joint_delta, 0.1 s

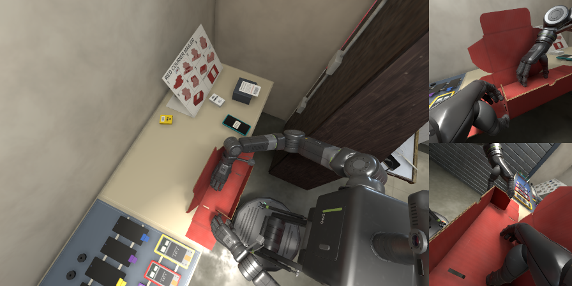R joints 38 28 -41 90 74 -78 -49, 437 -89 876, -3 2 -100, 7 100 2, 88, tips 14 -4 124, 22 99 125, 4 98 125, -13 99 122, -27 98 106. L joints -16 14 -13 129 22 -48 17, 359 84 894, 25 -50 -83, -94 9 -34, 36, tips 16 -26 123, 21 -75 125, 4 -79 125, -12 -81 122, -28 -82 110. Torso joints 363. Base. Camera 411 135 1873, 14 -36 -92, -91 -40 2

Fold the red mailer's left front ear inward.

R494499493484495498492486t501504501i500500500m501488501r500500500l500501499 L530475475503452430547478t500494498i500506499m500506499r500503500l500502500 T499 B500500500
